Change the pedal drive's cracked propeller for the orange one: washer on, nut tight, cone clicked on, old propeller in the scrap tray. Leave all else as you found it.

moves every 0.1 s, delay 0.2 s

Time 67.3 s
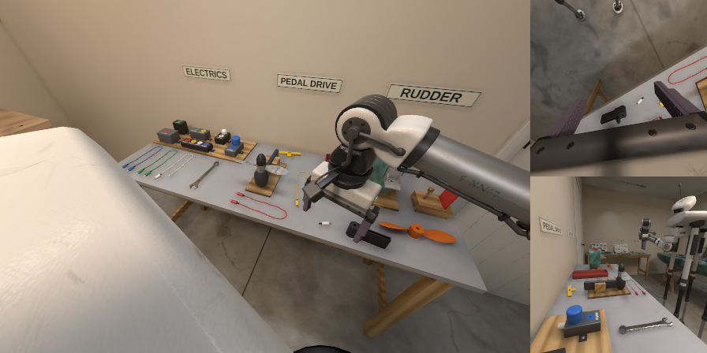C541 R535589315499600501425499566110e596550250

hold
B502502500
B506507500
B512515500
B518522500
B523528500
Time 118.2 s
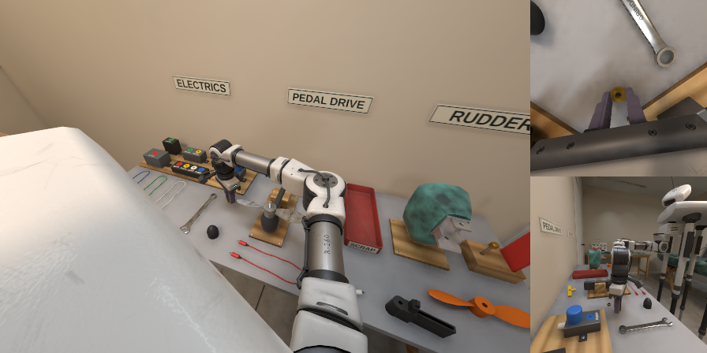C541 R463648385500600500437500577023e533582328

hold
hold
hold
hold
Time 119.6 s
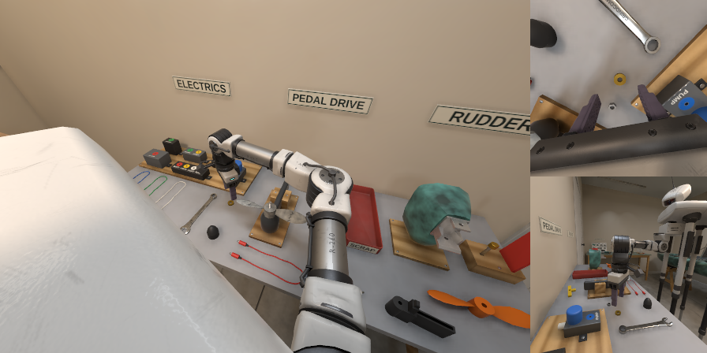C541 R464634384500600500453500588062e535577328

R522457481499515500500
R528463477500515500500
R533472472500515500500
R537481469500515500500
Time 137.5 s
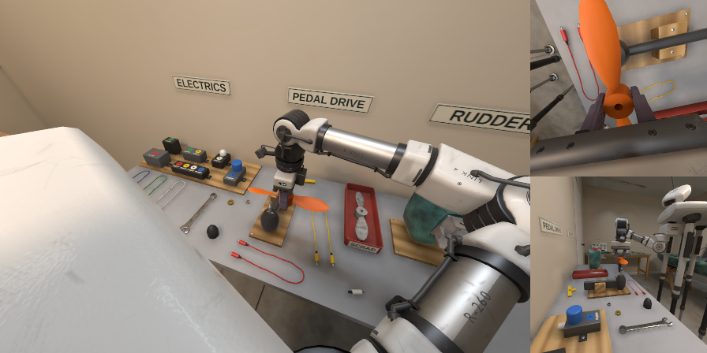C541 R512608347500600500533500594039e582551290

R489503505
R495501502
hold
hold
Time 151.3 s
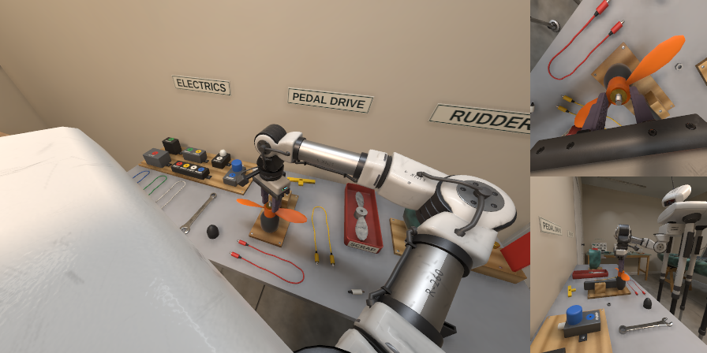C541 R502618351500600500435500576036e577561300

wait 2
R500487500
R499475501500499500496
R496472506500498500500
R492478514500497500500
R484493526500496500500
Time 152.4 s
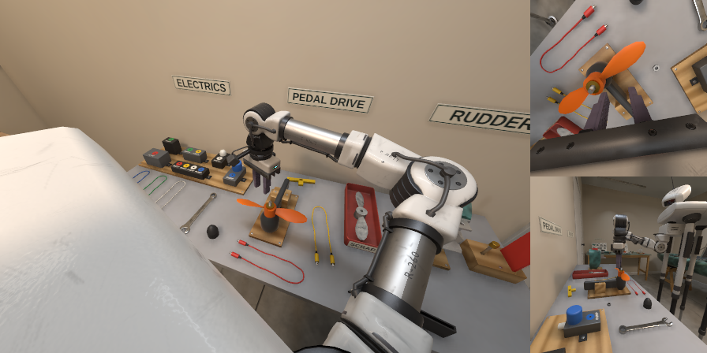C541 R494610364500600499430501571032e568557307

R480543531501495500500
R483544526500495500500
R486543522500496500500
R490538517501496500500
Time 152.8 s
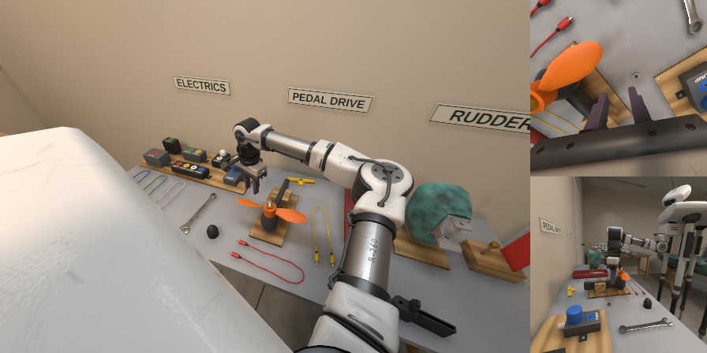C541 R485627378500600499425501566032e556566318

R492531512501495500500
R495521508501495500500
R497513504501496500500
hold
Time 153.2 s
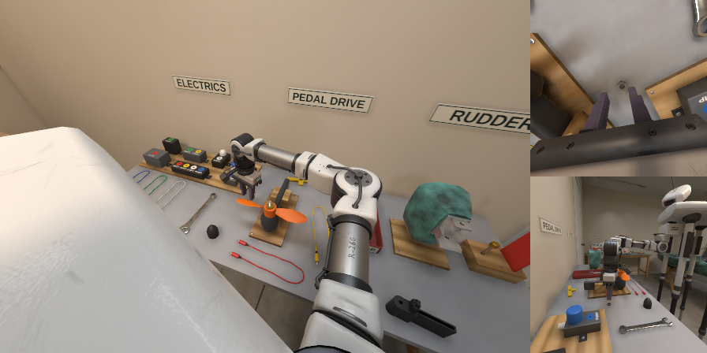C541 R481642384500600499421501561032e548575323

R500502500500499501500
R500500500
R500500500500500500500
R500500500
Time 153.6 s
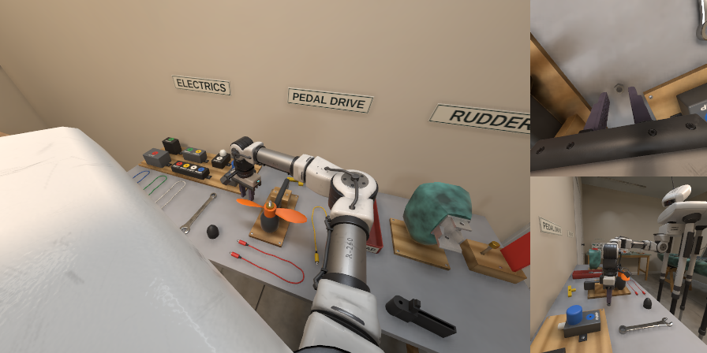C541 R480644385500600500419500558032e547577324

R500504500
R500508501
R500513500
R500516500
R500513500
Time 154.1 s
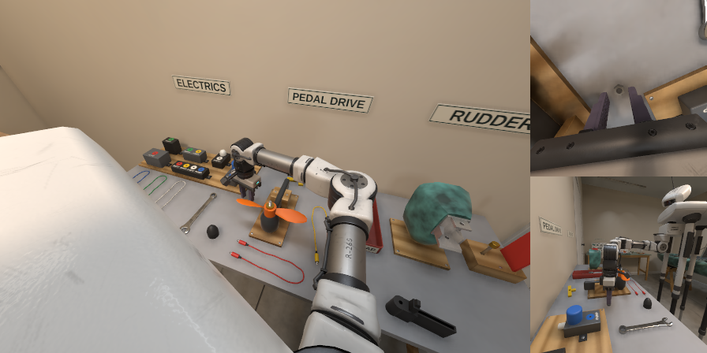C541 R480646385500600500419500558032e547578324

R500508500500501500480
hold
R500502500
hold
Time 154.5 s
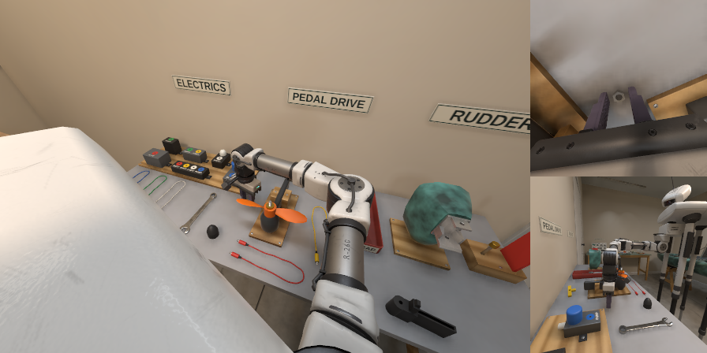C541 R480651385500600500419500559032e546580324

hold
hold
hold
R501502500500500500495
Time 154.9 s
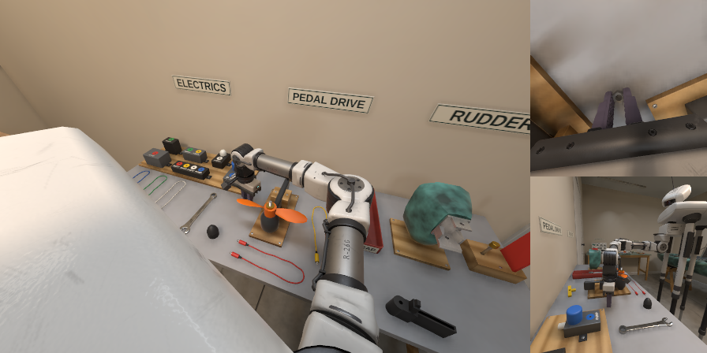C541 R480651385500600500419500559016e546581324

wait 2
R501497500499494499500
R501489499499488499500
R501474497500487500500
R504463494500487500500
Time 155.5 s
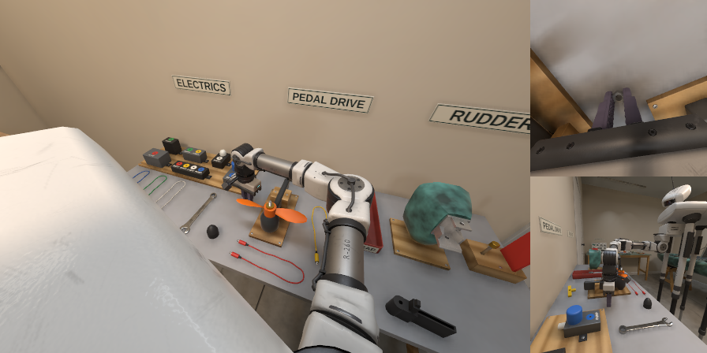C541 R480650385500600500416501554016e546580324

R508457488500487500500
R512456482500486500500
R516457475499486500500
R518460471499487500500
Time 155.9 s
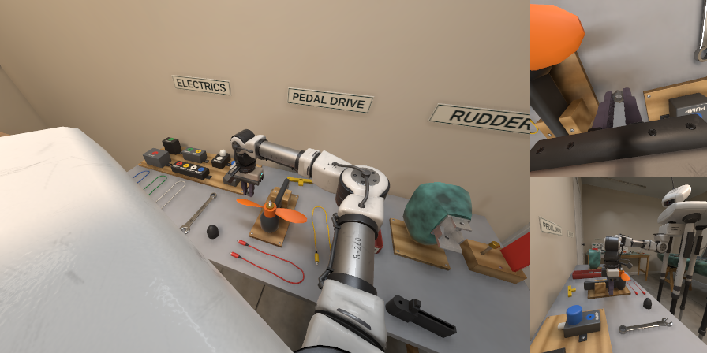C541 R483634381500600501407500536016e550573322

R520465468499487500500
R522469465499487500500
R523475464499487500500
R522480466499486500500
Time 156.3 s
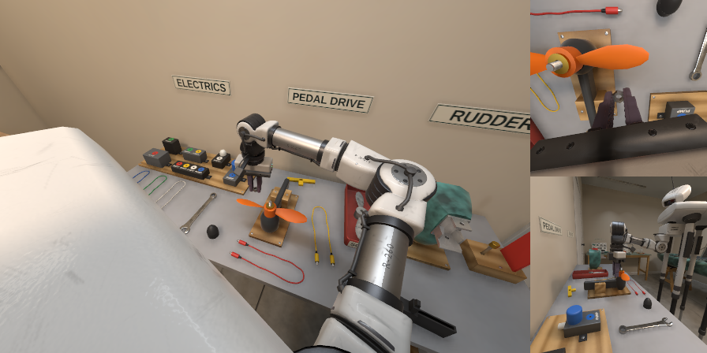C541 R491617368500600501401500516016e561563314

R519488470499486500500
R515495476499487500500
R510501484499487500500
R506504491499488500500
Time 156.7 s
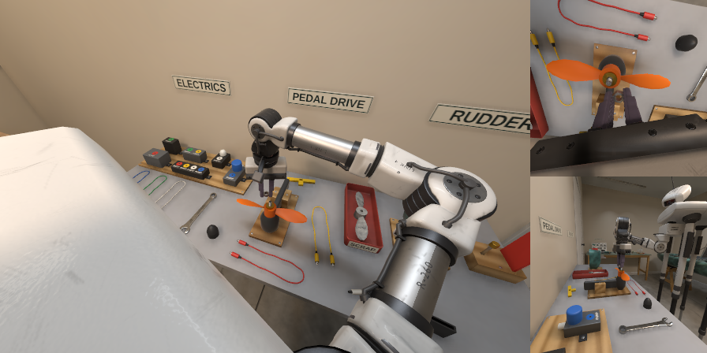C541 R500609355500600501400500495016e573560304

R503503496500492500500
hold
hold
hold
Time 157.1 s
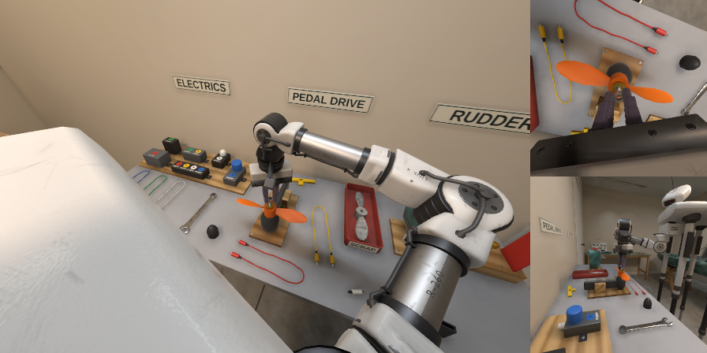C541 R503610351500600500402500481016e577561300

R500501500
R500502500
R500504500
R500505500
R500505500
